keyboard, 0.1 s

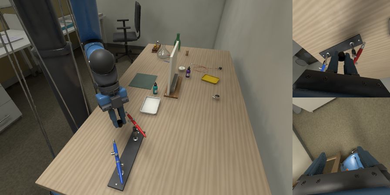R -673 371 8, 3 99 -12, -88 8 46, 94. L -106 422 390, 14 97 -21, 84 0 55, 21. Base. Camera 1353, -1 62 78, 100 2 0

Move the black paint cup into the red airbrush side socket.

L> d2 w2 x21
